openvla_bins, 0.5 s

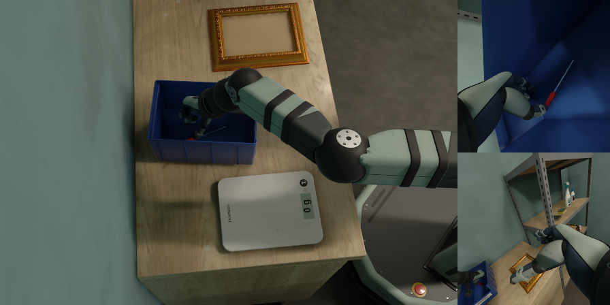R 367 -447 902, -80 56 22, -47 -81 35, 81, tips 13 -10 103, 18 89 104, 3 90 105, -11 90 102. L -84 -54 1129, -32 73 61, 45 68 -58, 19, tips 13 -20 104, 12 -67 106, 6 -36 62, -9 -34 55. Camera 1059, -1 -41 -91

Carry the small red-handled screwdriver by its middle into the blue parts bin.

128 128 128 128 128 128 255 128 128 128 128 128 128 128 128 128 128 128 128 133 96 53 128 128 128 112 128 139 128 128 120 127 128 128 128 128 128 128
